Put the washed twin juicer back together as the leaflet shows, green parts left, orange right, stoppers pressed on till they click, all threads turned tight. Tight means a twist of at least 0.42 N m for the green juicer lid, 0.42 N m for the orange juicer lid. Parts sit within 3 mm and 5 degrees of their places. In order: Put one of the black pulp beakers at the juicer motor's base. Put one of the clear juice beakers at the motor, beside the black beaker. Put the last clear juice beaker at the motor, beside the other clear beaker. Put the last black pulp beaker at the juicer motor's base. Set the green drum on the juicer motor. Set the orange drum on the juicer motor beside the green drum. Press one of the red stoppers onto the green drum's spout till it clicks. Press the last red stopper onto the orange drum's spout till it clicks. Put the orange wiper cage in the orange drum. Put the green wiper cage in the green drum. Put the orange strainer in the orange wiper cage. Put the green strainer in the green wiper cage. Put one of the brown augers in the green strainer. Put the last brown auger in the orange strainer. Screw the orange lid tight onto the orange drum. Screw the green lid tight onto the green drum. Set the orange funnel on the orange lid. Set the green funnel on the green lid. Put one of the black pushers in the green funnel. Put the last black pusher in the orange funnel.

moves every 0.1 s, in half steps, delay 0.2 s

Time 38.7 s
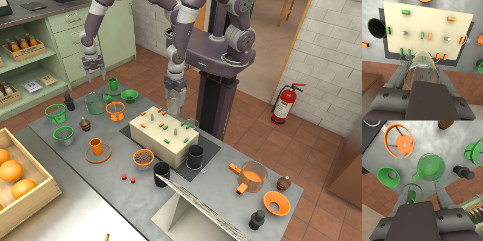C543 R393678516500600501407500463062e434567530 L500666460501600499426501567072e524543469

L481526590504494501500
L488540562
L496560529501498501500
L498586509
L499604501
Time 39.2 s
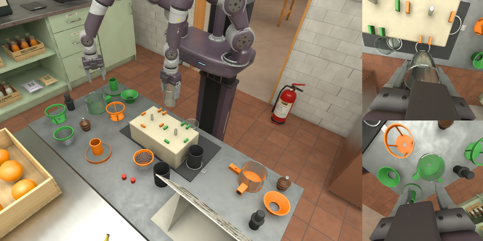C543 R393678517500600500407500463062e434567530 L495676482500600500423500564072e515549484

L501602501
L503588500
L503566500
L503542500
L503522500
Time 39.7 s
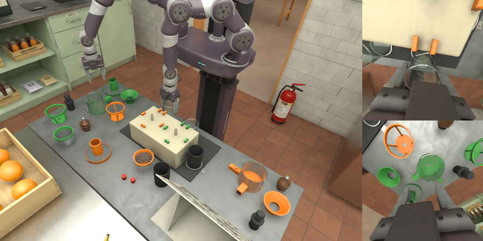C543 R392678516500600501407500463062e434566530 L495701482501600500423500564072e502572483

hold
hold
L503500500
hold
hold
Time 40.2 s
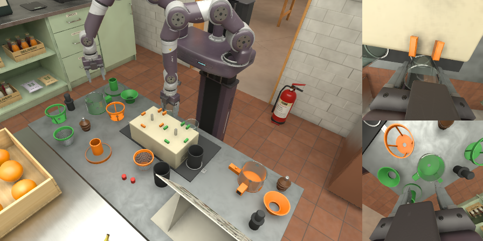C543 R393678516500600501407500463062e434566530 L495705482500600500423500564072e501578483

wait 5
L503500497
L501502493
L501504490
L501504490
L501504490
L501504490
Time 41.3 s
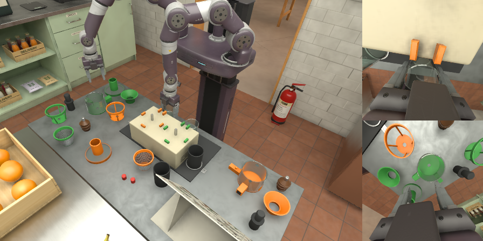C543 R393678516500600501407500463062e434567530 L495706481500600500423500564072e500579482

L500504492
L501506496
L501508499
L503510500
L503508500
